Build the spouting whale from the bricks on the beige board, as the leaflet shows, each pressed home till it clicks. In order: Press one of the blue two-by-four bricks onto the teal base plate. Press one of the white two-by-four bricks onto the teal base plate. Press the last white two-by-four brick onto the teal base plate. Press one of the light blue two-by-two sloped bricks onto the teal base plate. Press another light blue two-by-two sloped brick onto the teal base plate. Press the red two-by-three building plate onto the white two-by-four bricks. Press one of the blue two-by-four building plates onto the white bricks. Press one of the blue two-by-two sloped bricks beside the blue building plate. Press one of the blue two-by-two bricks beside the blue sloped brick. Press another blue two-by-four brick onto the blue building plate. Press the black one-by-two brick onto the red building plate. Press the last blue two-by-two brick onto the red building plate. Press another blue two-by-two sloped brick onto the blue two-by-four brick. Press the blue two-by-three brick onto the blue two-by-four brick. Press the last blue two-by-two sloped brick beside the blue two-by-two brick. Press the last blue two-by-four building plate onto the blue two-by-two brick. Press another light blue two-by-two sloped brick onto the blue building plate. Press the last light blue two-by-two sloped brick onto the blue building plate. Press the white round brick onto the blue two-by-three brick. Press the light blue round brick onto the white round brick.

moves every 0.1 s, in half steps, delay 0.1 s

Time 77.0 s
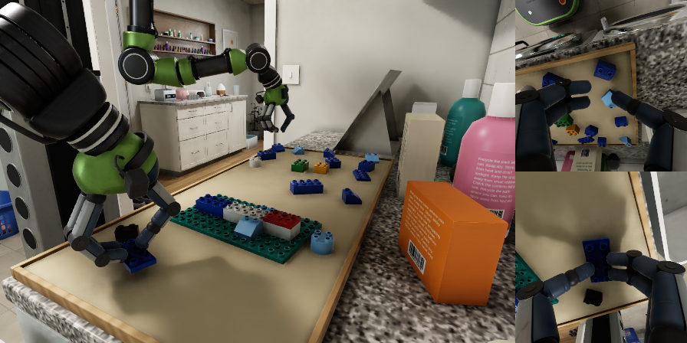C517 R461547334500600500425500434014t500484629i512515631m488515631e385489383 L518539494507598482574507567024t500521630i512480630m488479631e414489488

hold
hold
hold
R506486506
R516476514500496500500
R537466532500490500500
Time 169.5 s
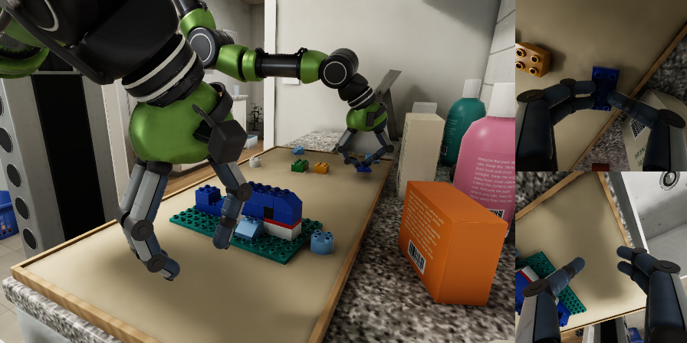C517 R486533315500600499423500436043t500469645i512529647m488530646e408479362 L564547428500600500599500489014t500516629i512485631m488484631e469478469

L475474487500504500500
L443464469500508500500
L415462453500512500500t500491495i500507497m500508496
L385466436500514500500t500493496i500506497m500507496
L367470426498516499500t500492495
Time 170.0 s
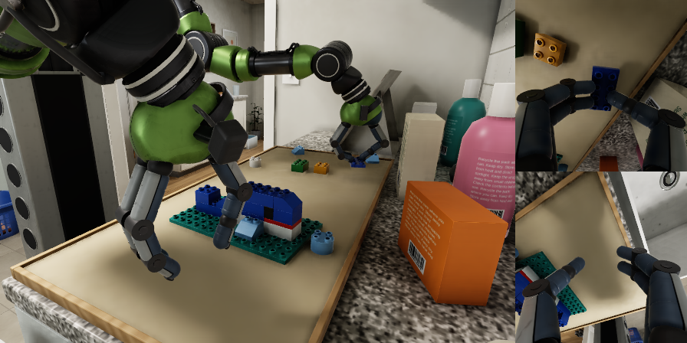C517 R486533315500600499423500436043t500469645i512529647m488530646e408479363 L555542423500600500599500485014t500516629i512485631m488484631e461482469

L356474420498518499500t500491495i500507497m500508496
L353478419499520502500t500490494i500508496m500509495
L353480419499522502500
L354482419499522502500
L355484417497522501500
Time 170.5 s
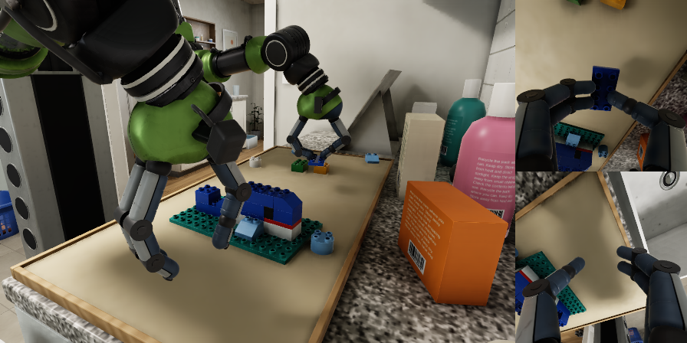C517 R485533315500600500423500436043t500469645i512529647m488530646e408479362 L527537406501600500596499472014t500516629i512485631m488484631e446487471

L355482417497524501500
L353482419499524502500
L354484419499526502500
L356490420499526502500
L366496423497526501500
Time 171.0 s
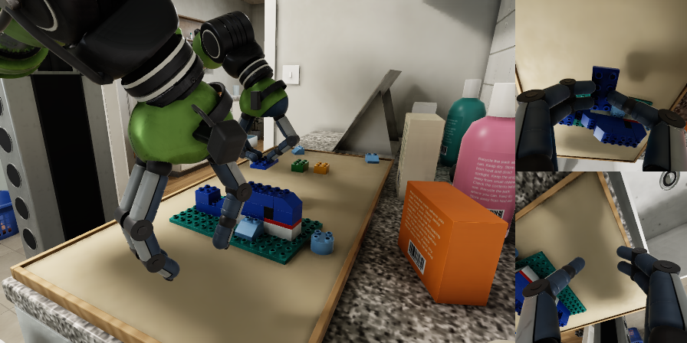C517 R485533315500600500423500436043t500469645i512529647m488530646e408479362 L498534389501600499590499456014t500516629i512485631m488484631e438488471

L385508436497522501500
L409518451497518501500
L443528469
L471532486499506502500t500491495i500506497m500508496
L489526496t500493496i500505498m500507496
